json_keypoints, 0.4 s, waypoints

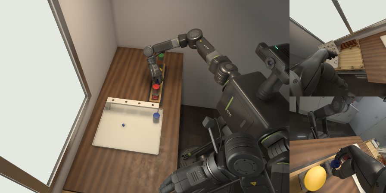R 268 -540 129, 1 1 -100, -21 98 0, 36, tips 15 22 125, 24 72 125, 6 73 125, -9 40 66, -22 39 59. L 479 234 560, 0 0 -100, -100 0 0, 96, tips 15 12 123, 21 -106 124, 4 -106 125, -13 -107 122, -28 -104 102. Base. Camera 618 339 1154, -17 -59 -79, -96 28 0
{"right": {"points": [266.4, -541.2, 248.6, 274.1, -567.7, 128.5, 262.4, -512.8, 128.8], "thumb": [14.8, 21.6, 124.7], "index": [23.7, 72.1, 125.3], "middle": [6.5, 73.3, 125.1], "ring": [-9.5, 39.9, 65.5], "little": [-21.6, 38.9, 59.2]}, "left": {"points": [479.2, 233.4, 680.1, 420.9, 234.0, 560.3, 536.9, 234.0, 560.0], "thumb": [15.0, 12.0, 123.1], "index": [21.1, -105.7, 124.2], "middle": [4.0, -106.2, 125.3], "ring": [-12.5, -106.9, 121.5], "little": [-28.1, -104.4, 102.2]}, "base": [0.0, 0.0, 0.000]}

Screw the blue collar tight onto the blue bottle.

{"right": {"points": [268.1, -541.5, 247.1, 277.0, -560.3, 127.0, 258.8, -521.4, 127.2], "thumb": [14.8, 27.8, 124.7], "index": [23.7, 65.7, 125.3], "middle": [6.5, 65.4, 125.1], "little": [-20.5, 38.8, 59.2]}, "left": {"points": [478.7, 233.9, 680.3, 420.6, 234.0, 560.3, 536.6, 234.0, 560.2]}, "base": [0.3, 0.0, 0.000]}
